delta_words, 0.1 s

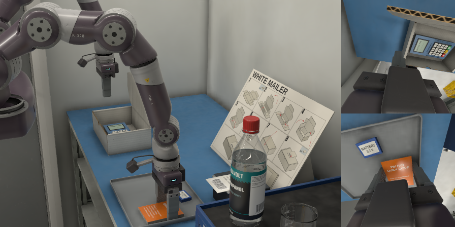R -14 698 1096, 0 100 0, 35 0 -94, 75. L -240 587 1703, 0 100 1, 36 1 -93, 0. Base. Camera 1494, 0 37 93, 100 1 0

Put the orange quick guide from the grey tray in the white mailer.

R left 2 up 11 away 4 tipaway 0 close 6 L right 0 open 1 B500500500
